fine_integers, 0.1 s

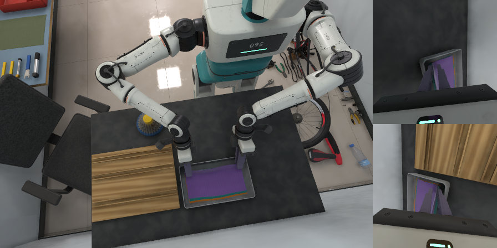R 517 -306 44, 53 3 -85, -85 1 -53, 16. L 519 -89 44, 53 -5 -85, 85 -1 53, 16. Base. Camera 604 -306 939, -32 2 -95, 15 99 -3
51745,-30621,4435,-18945,18954,-5089,1641,51896,-8858,4438,19123,18671,5014,1644,0,0,0

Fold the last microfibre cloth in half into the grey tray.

51344,-30617,5035,-18937,18977,-5132,1641,51293,-8761,5236,19133,18661,5074,1644,-5,1,1
